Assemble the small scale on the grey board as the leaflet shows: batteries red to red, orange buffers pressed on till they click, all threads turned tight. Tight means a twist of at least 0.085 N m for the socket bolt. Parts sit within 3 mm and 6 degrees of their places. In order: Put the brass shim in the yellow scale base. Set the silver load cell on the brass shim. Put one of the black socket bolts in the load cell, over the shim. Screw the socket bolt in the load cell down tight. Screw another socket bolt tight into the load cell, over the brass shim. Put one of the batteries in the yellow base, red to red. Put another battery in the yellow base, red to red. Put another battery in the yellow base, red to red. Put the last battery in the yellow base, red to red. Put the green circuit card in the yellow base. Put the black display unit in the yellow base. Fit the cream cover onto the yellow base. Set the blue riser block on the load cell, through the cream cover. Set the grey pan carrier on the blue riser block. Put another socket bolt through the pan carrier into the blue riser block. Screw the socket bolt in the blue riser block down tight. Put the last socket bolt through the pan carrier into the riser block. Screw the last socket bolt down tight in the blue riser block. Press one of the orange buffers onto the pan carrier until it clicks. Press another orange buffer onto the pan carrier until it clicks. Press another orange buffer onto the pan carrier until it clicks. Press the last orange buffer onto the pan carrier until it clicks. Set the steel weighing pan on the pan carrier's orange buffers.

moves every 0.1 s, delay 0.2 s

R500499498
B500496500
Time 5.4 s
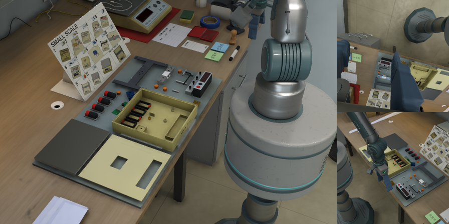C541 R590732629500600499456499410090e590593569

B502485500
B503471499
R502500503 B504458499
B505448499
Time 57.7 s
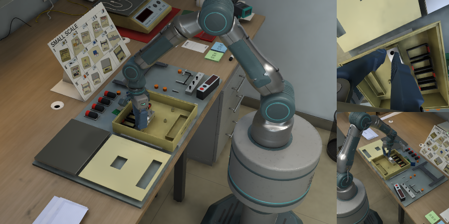C541 R479798570506599486459515590018e545670566

R479499492
R485499489
R499499492
R510498498
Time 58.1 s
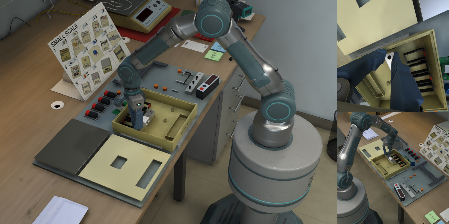C541 R472798567508599486459516590018e541673565

R516498502
R520498504
R519498505
R513499505
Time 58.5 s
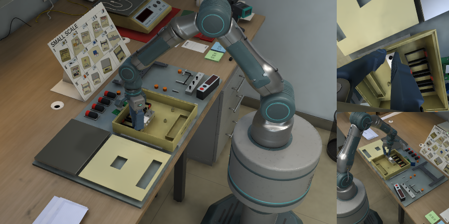C541 R476798569506599486459515590018e544670565

R503499505
R489499499
R478499492
R485499489
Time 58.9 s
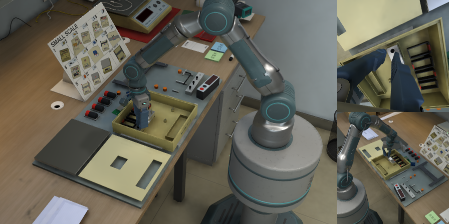C541 R478798570507599486459516590018e545670566

R499499492
R510498498
R516498502
R520499504
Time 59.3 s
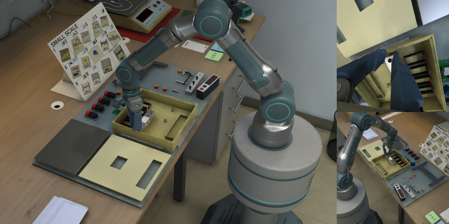C541 R473798567507599486458515590018e541672565

R519499505
R514499506
R505499505
R490499499
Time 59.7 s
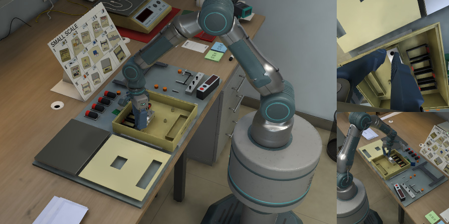C541 R478798569506599486459515590018e545670566

R478499492
R485500489
R499499492
R510498498
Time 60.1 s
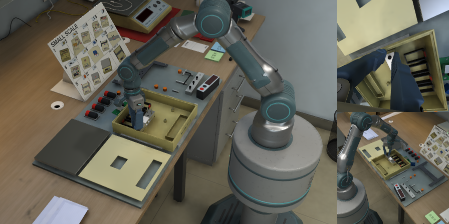C541 R473798567508599486459516590018e541673565

R516498502
R520499504
R520499505
R514499506
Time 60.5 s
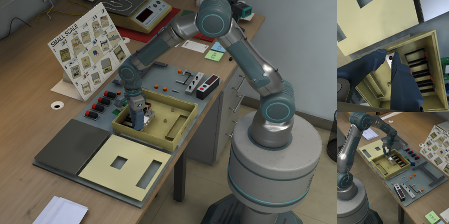C541 R475798568506599486458515590018e543671565

R507499507
hold
hold
hold
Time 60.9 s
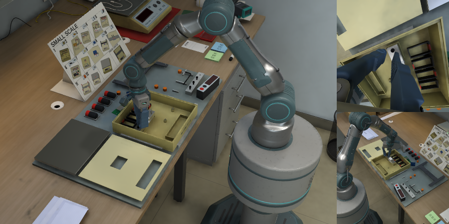C541 R479798571507599486459516590018e545670566

R501499501
R501498501502498501500
R500491502508488504500
R499484501513474508500
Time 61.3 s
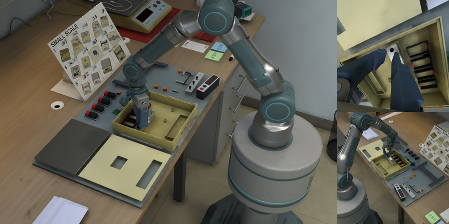C541 R479798571507599487458515589018e545670566

R499486491509458508500
R500494483503447504482
R500499489501442501500
R501500500500441500500
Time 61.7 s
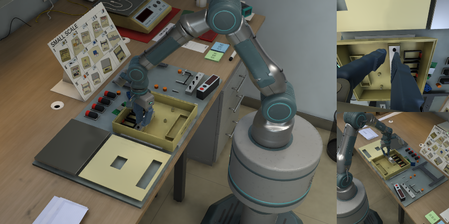C541 R478793568501600500415500553018e550666560

R501499505500440500500
R501499505499440500500
R500499504499441500500
R499500505500441500500
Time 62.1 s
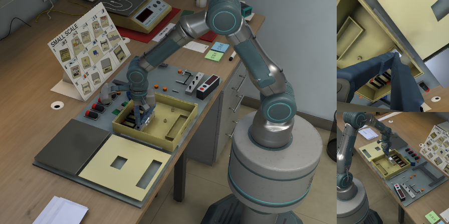C541 R478794568501600500406501467000e549666561

R497500504500441501500
R497499503500441500500
R497499502500440500500
R496499501500440500500
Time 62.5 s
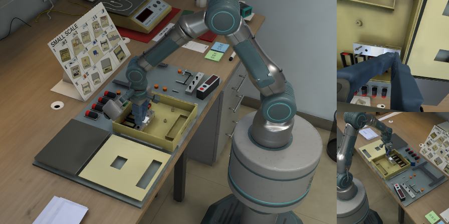C541 R476794570500600500465501406000e548667561

R496499500499441500500
R497499498500441500500
R497500497500441500500
R498499497500440500500
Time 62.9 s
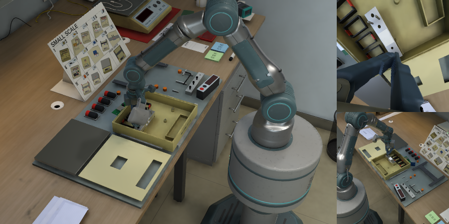C541 R475794570501600500541499409000e547667562

R499499497500440500500
R500499496500441500500
R500499495500441500500
R501499495500441500500
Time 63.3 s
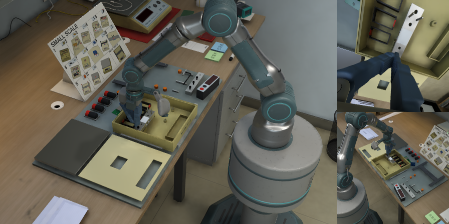C541 R474795568501600499599499485000e546668561

R503499496500440501500
R504500496500440501500
R505499497501441501500
R505500498501445500500
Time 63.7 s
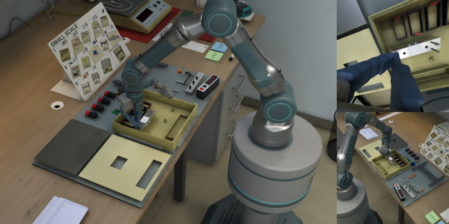C541 R474795566501600499574500568000e546668560

R504504499500465500500
R502508500
R501507501500499500500
R501504501
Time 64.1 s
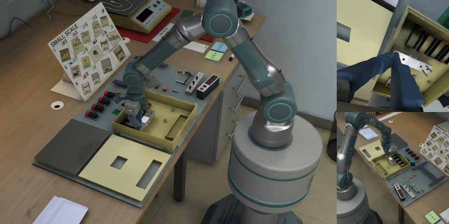C541 R475797565501600499529500596000e546668560

hold
hold
R501510501
R501515501500504500500
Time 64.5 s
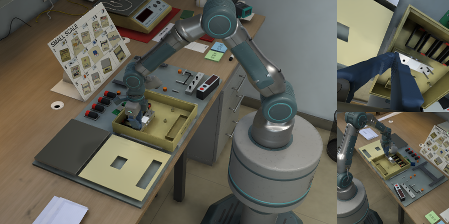C541 R475797565501600500529500596000e545669560

R500516501500523500500
R498517502500545500500
R498517503499556500500
R498516504499558500500
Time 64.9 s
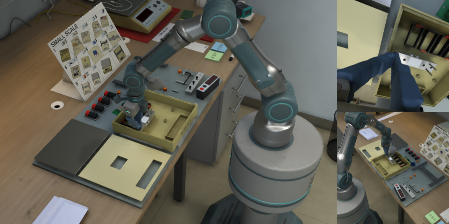C541 R474797566500600501558499582000e544669560

R499517505499558500500
R500517505499558500500
R501517505499558500500
R502517505499557500500
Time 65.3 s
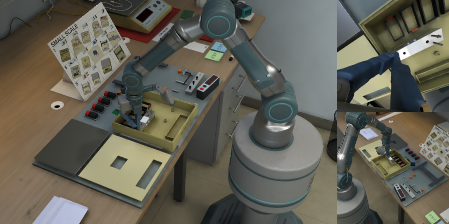C541 R473797567501600501599499511000e544670560

R503517505499557501500
R504517505500558500500
R505517504500558500500
R506517504500558500500
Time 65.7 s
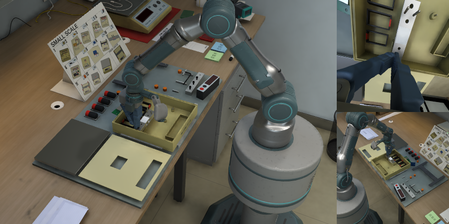C541 R474797569501600499575499434000e544670562

R507517503500558500500
R507517501500558499500
R508517500501558499500
R508517499501558499500
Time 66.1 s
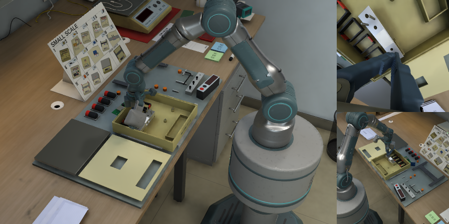C541 R475797570500600499501499400000e545669562

R508517497501558499500
R507517496501558499500
R506517495500558499500
R505517494500558498500
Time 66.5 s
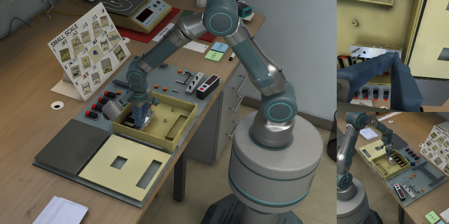C541 R477797570499600499426499432000e546668562

R504517493500558498500
R503517493500557498500
R501517492500557498500
R500517492500558498500
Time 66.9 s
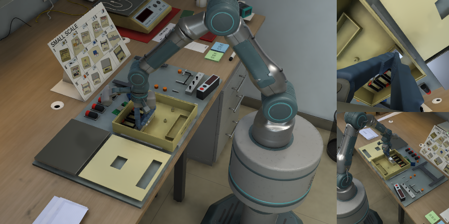C541 R478797568499600500400499509000e547667561

R498517492500558498500
R496518493499558499500
R494518494499558499500
R493518495499554499500
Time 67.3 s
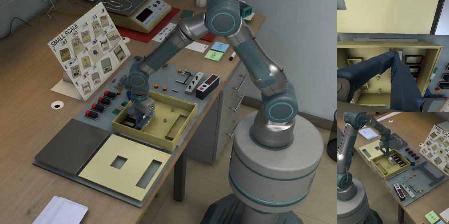C541 R478797567500600501432499573000e547667560

R493518497499534499500
R495516499499513499500
R496510500
R496504500
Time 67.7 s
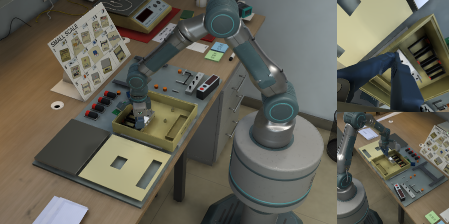C541 R477797565501600501487499599000e546668559

R496503500
R496503500
hold
hold
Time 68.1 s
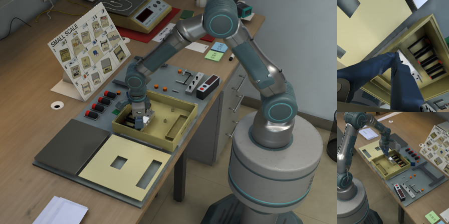C541 R477797565502600501487499599000e546668559

R499498501
R500495501499497501500
R502494501499478501500
R505496502500456501500
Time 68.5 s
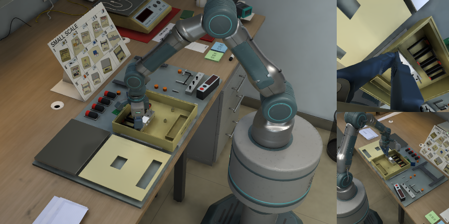C541 R476797565502600500485500599000e546668560

R506498502500445501500
R505499503500444501500
R504498504500444501500
R503498504500444500500
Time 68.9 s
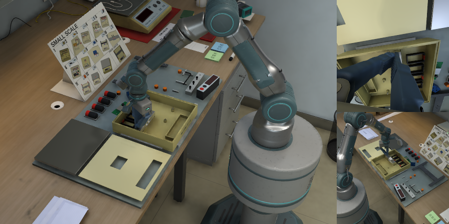C541 R478796566501600500423501564000e548667560

R502499505500444500500
R501500505500444501500
R500499505500444501500
R499498504500444500500
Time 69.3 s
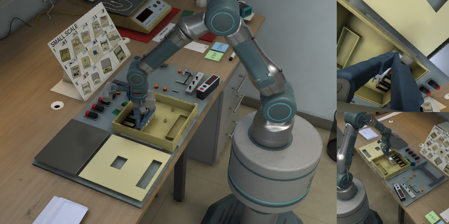C541 R478796568501600500401501486000e548667561

R498499504500444500500
R498499504500444500500
R498499503500444500500
R497499502499444500500
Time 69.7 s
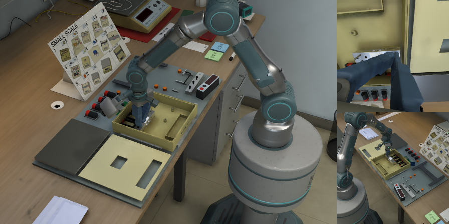C541 R477796569500600500436501423000e548667561

R497499501499444500500
R496499500500444500500
R497499498500444500500
R497499498500444500500
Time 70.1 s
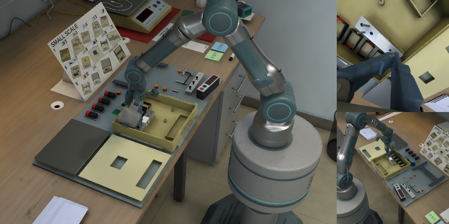C541 R475796570500600500524500403000e547668562

R498499498500444500500
R498499497500444500500
R499499496500444500500
R500499496500444501500
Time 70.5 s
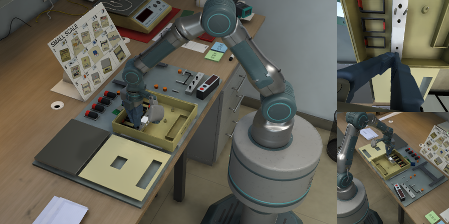C541 R474796569501600499588499453000e545669561

R501498496500444501500
R502498496501444500500
R503499496501444500500
R503499496500444500500
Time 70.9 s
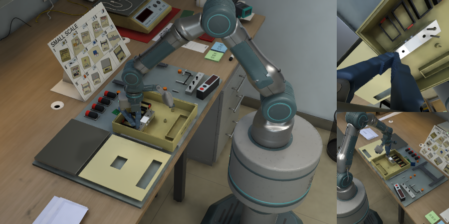C541 R474796567501600500594499534000e545669560

R504498497500444500500
R505499498500448501500
R504505499500467501500
R502511500500488500500
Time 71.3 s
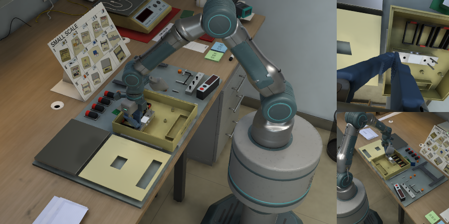C541 R475796565501600500539500592000e546668560

R501514500
R501516501500505500500
R499517502500524500500
R498517503499545499500
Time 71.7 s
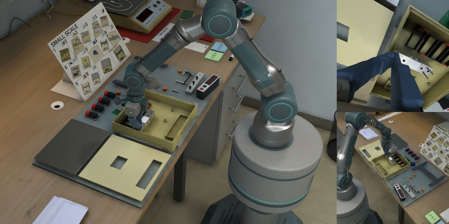C541 R475797565500600500530500595000e545669560

R498518503499556499500
R498518504499558500500
R499518505499558500500
R500518505499558500500
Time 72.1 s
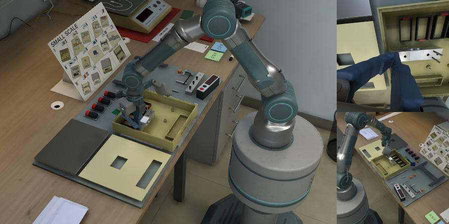C541 R474797566501600501580499560000e544670560

R501518505499558500500
R502518506499558500500
R503518505500558500500
R505518505500558500500
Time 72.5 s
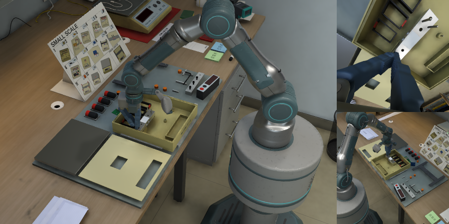C541 R473797568501600500598499481000e544670561

R506518504500558500500
R507518504500558500500
R507518503500558500500
R508518501500558500500
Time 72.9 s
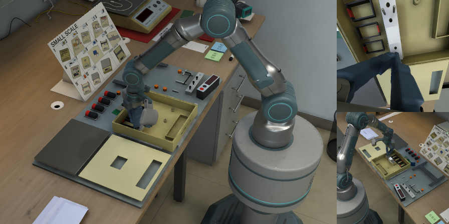C541 R474797570500600499542499409000e544669562

R508518500500558499500
R508518499500559499500
R508518497501559499500
R508518496501558498500
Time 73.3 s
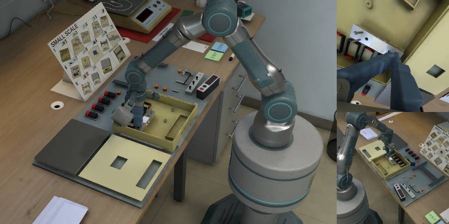C541 R476797570499600499461498408000e546668562

R507518494500558498500
R506518493500558498500
R505518492501558498500
R504518492500558498500
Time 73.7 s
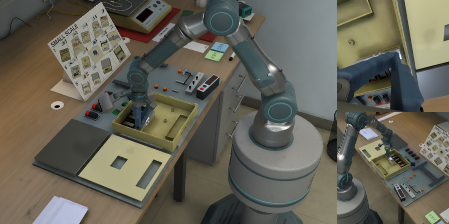C541 R477797570499600499409498458000e547668562

R502518491500558498500
R499518491499558498500
R497518491499558498500
R495518492499558498500
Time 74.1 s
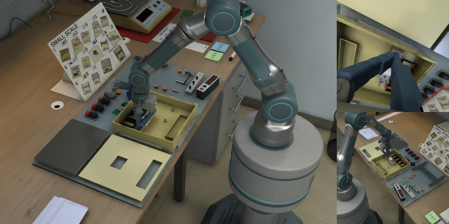C541 R478797568499600500408499540000e547667561

R494518493499557498500
R492518495499554499500
R493518497499535499500
R494517499
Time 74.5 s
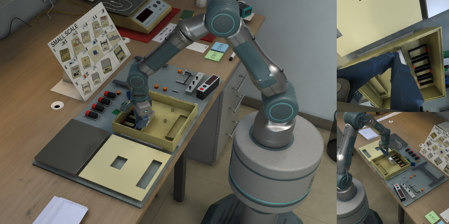C541 R478797566501600501476499597000e546668559

R495510499
R495504500
R496503500499501501500
R496503500
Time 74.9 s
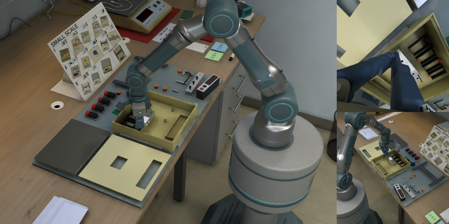C541 R477797565502600501487500599000e546668559

hold
hold
R500489501
R503476505500499501520
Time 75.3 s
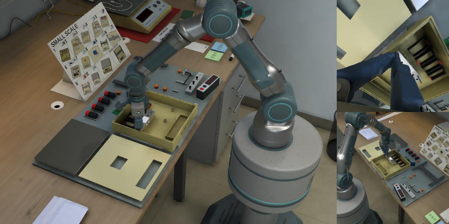C541 R476797565501600500487500599000e546668559

R513472517501495501500
R523479531501491501500
R528489540502488500500
R529497544502487500500
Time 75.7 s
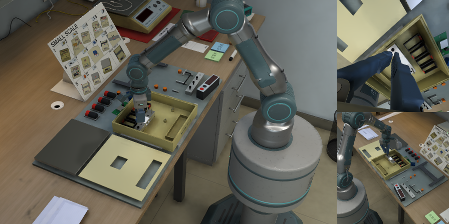C541 R481788572500600501480499598020e554663562

R530501545502487500500
R531502545502487501500
R531501545503487501500
R531501545503486501500
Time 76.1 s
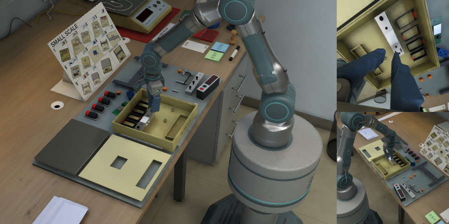C541 R491788589500600502464498593020e560660567

R530502544503486501500
R530502544503487501500
R530501545503487501500
R530501545502487501500
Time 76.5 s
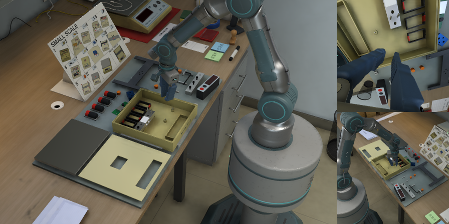C541 R505789610496600505444494582020e569658574

R530501544502487501500
R530501544503487501500
R531501544503487501500
R530501544502487501500
